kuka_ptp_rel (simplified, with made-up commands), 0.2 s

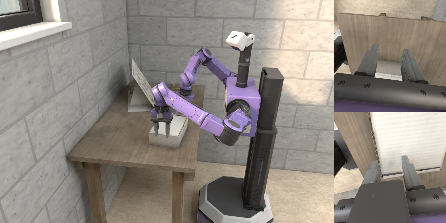R joints 132 -2 76 90 -27 -89 21, 379 130 116, 11 4 -99, 99 -2 11, 44. L joints 135 79 69 99 -20 -145 -17, 437 444 153, 0 0 -100, 100 -10 0, 44. Torso joints 568. Base. Camera 227 1554 801, 15 -89 -43, -99 -17 0

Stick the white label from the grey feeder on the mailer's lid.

R: PTP_REL {A1 0.65, A2 9.20, A3 0.19, A4 13.06, A5 -19.37, A6 10.84, A7 -5.27}
R: GRIP(49.8)
L: PTP_REL {A1 -0.26, A2 -0.08, A3 0.04, A4 -0.26, A5 -0.28, A6 0.28, A7 -0.41}
